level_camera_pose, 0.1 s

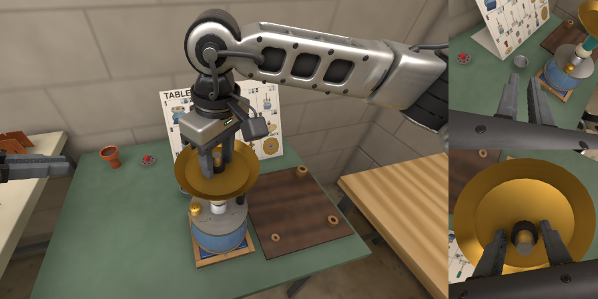R -12 278 259, 0 100 0, -66 0 -75, 43. L -290 259 237, 58 57 58, 71 1 -71, 13. Base. Head 0 43. Camera 560, 0 68 73, 100 0 0
R497570315500600500434500425043 L427565309558557558571501429013 B500500500 E500500

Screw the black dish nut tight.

R497570315500600500463500407003 E499500
